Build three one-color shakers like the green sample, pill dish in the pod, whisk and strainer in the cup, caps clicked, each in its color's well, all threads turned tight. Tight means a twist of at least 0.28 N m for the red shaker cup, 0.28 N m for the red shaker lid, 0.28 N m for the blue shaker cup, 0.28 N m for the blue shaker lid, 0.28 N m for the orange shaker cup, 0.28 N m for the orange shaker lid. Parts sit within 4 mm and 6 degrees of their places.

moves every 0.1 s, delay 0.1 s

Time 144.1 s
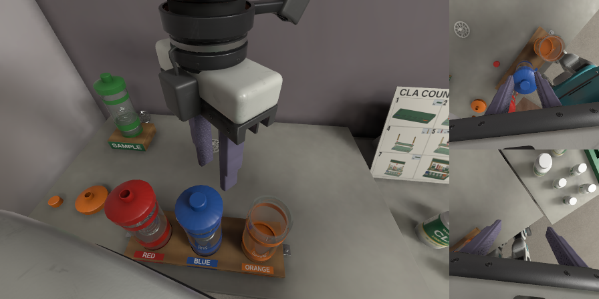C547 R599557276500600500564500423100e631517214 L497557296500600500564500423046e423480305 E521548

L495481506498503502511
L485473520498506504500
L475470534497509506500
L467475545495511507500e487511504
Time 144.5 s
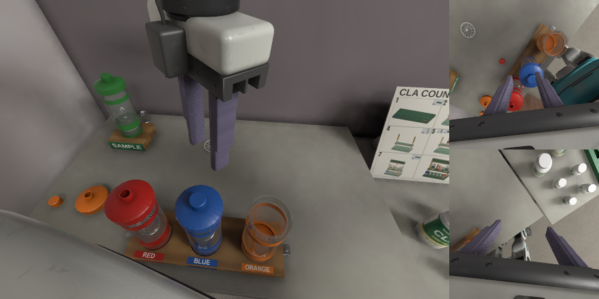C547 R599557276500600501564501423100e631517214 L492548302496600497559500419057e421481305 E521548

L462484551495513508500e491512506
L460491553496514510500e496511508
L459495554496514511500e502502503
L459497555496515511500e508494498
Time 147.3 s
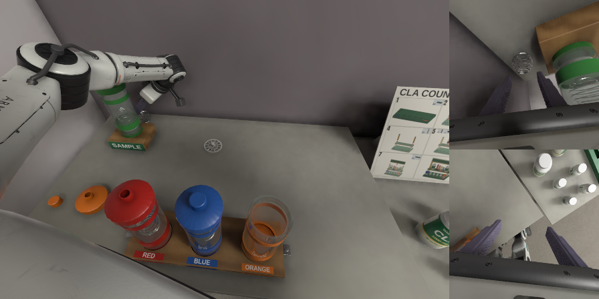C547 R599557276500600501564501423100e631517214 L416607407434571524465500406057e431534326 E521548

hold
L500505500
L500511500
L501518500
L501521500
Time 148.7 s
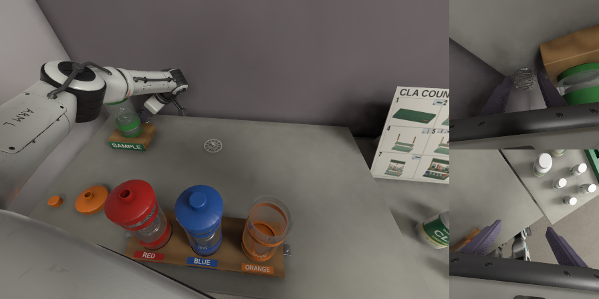C547 R599557276500600500564500423100e631517214 L417618406434571524465500406057e434541326 E521548

hold
hold
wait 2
L500490500
L500478500
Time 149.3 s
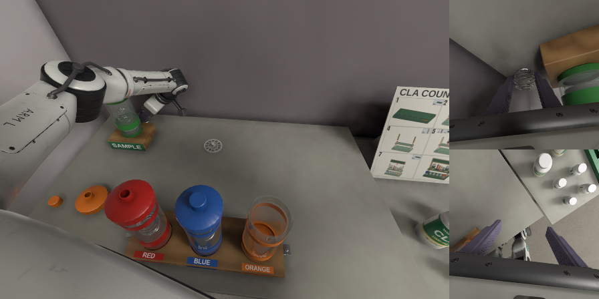C547 R599557276500600500564500423100e631517214 L417617406434571524465500406046e434541326 E521548

L500460500
L500446500
L500437500
L500435499e492465496
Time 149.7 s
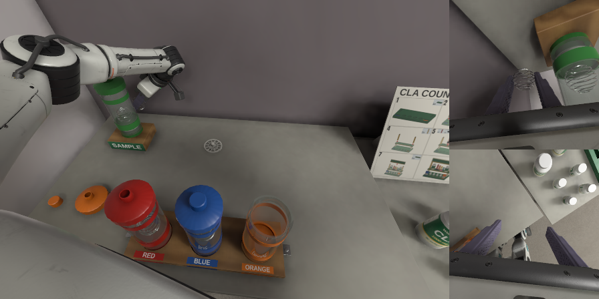C547 R599557276500600500564500423100e631517214 L417598407434571525465500406046e429531326 E521548

L499434499e495466495
L499434500e499471495
L500435500e504472495
L501437499
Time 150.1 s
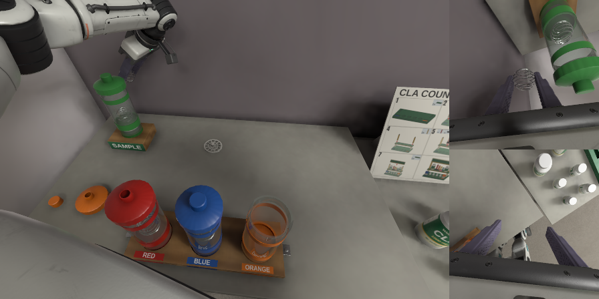C547 R599557276500600500564500423100e631517214 L417569407434571525465500406046e426517324 E521548

L503446495
L506458488
L514473471
L523485455e477482487
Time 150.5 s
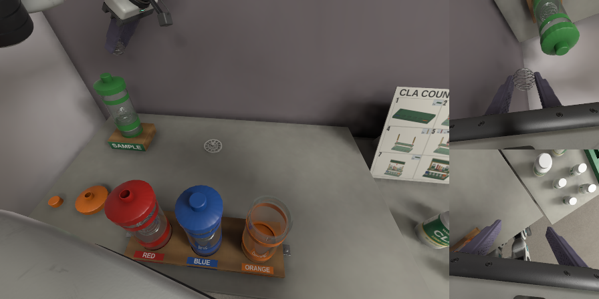C547 R599557276500600500564500423100e631517214 L419548402434571525465500406046e427507321 E521548

L528494446e479483486
L530500442e487482487
L531505441e495479487
L531507440e503475487
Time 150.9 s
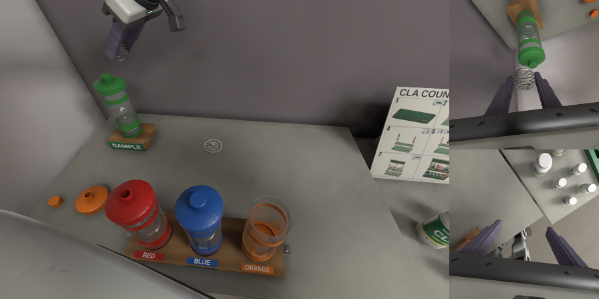C547 R599557276500600500564500423100e631517214 L431545379434570526464501407046e418499315 E521548

L532507439499490499500e519474491
L534507439499479499500e534477496
L537508440498472499500e546479497
L540508440498469499500e550481494
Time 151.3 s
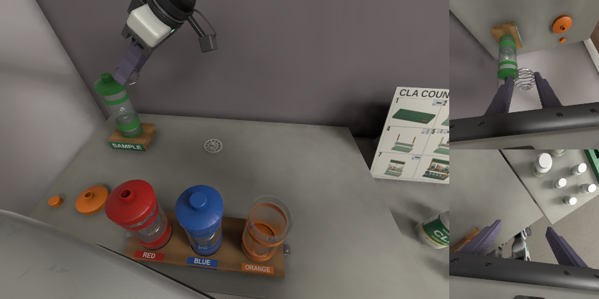C547 R599557276500600500564500423100e631517214 L446548353430570513483501402046e424488311 E521548

L543507441499466499500e550486494
L547507443500464499500e546492495
L550508446500462499500e540498497
L553508448499461499500e530506502
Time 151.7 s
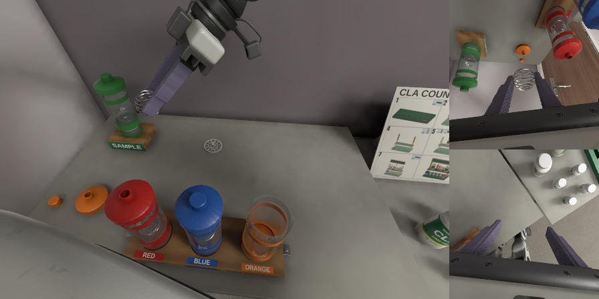C547 R599557276500600500564500423100e631517214 L465550328433571478532501405046e445481309 E521548

L557508451499461499500e516516510
L559508453500462499500e505523517
L560509455500463499500e498526519
L560510457499463499500e494527519
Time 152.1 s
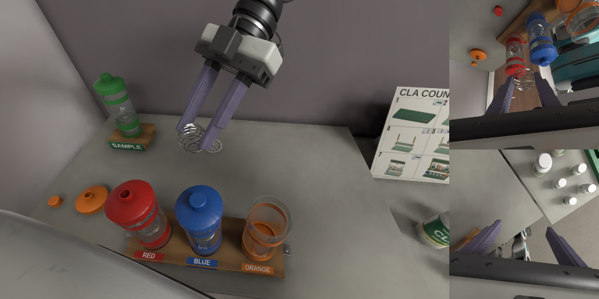C547 R599557276500600500564500423100e631517214 L489554308455571446577501437046e453487312 E521548

L560514458498465499500e494529518
L558518461499469499500e495532517
L545525470499475499500e494535517
L530532481499482499500e493539517
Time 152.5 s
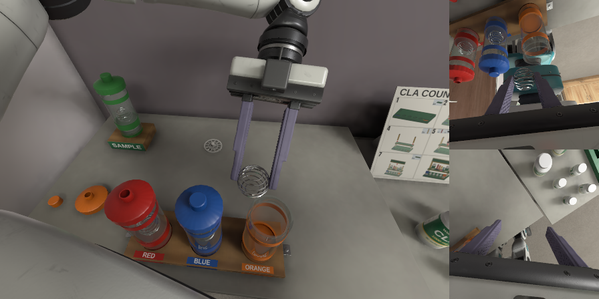C547 R599557276500600500564501423100e631517214 L513560291484571432598501478046e452498319 E521548

L516530491499490499500e494535513
L507523497e496527508
L502512500e497515504
L501504500500499500500e498507502
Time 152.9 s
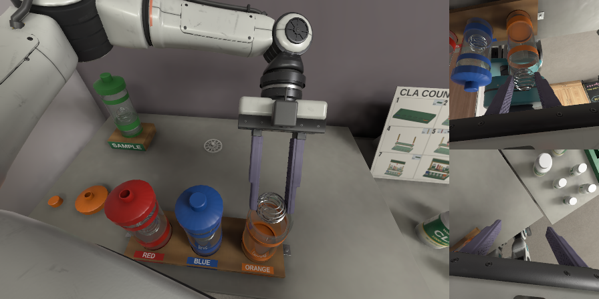C547 R599557276500600500564500423100e631517214 L519571287493571429599500490046e450512324 E521548

hold
hold
L501500498
L502500496e501505501
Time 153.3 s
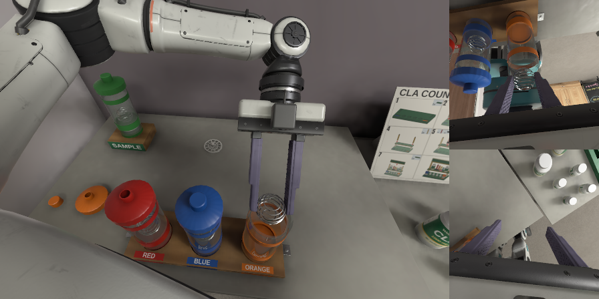C547 R599557276500600501564501423100e631517214 L519572287494571429600500491046e450514325 E521548

L502500497
L501500499500500500510
L500500500500500500507
L500500500
hold
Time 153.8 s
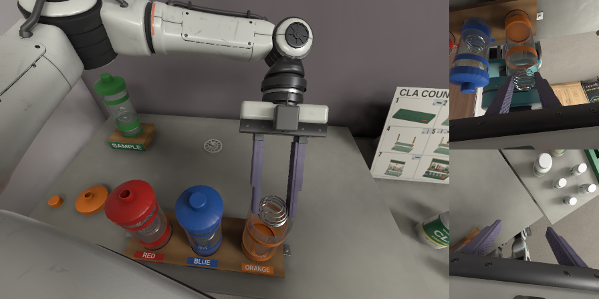C547 R599557276500600500564500423100e631517214 L520572286493571430600500491046e450516325 E521548

hold
hold
hold
hold
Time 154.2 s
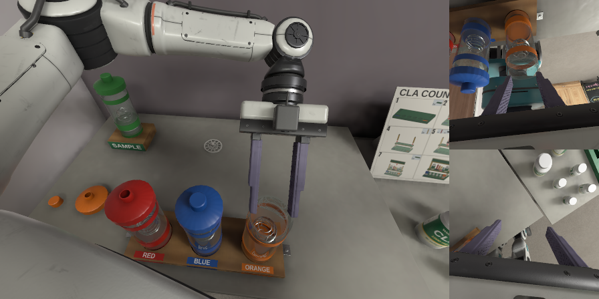C547 R599557276500600500564501423100e631517214 L520572286493571430600500491053e450516325 E521548

hold
hold
hold
hold
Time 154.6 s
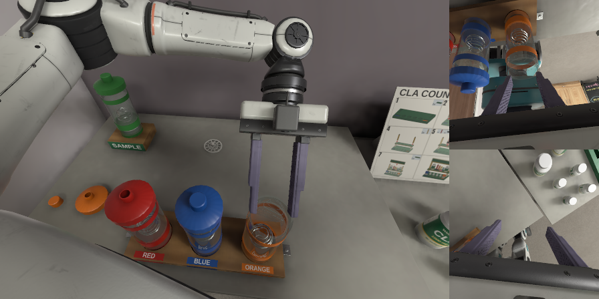C547 R599557276500600500564501423100e631517214 L520572286493571430600500491053e450516325 E521548

L500491501501500500500
L498484505502501500477
L492488521504503499500
L485500539507505499500
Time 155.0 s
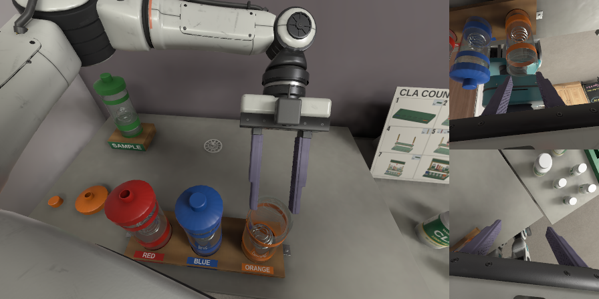C547 R599557276500600500564501423100e631517214 L519568287493572431600500490053e450514325 E521548

L479513553511507498500e494497500
L477523559514510498500e495499500
L477528562516511497500e494502501
L477531562517511496500e491502501
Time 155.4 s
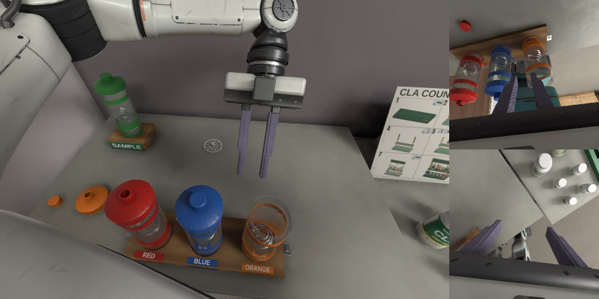C547 R599557276500600501564501423100e631517214 L510574311488583445598499478030e446513325 E521548

L477532562517512495500e488503501
L478532562518512494500e486505502
L479534562518512494500e484508502
L480535561517512493500e482511502
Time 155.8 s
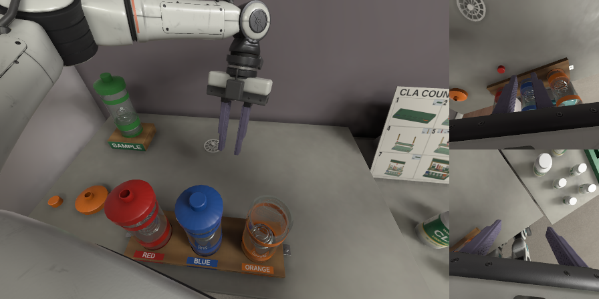C547 R599557276500600501564501423100e631517214 L500588338488595470592499461030e440516326 E521548

L480536560516511492500e481513502
L481538558515510492500e483516502
L484539551513509493500e485519501
L488538541510508494500e490520501
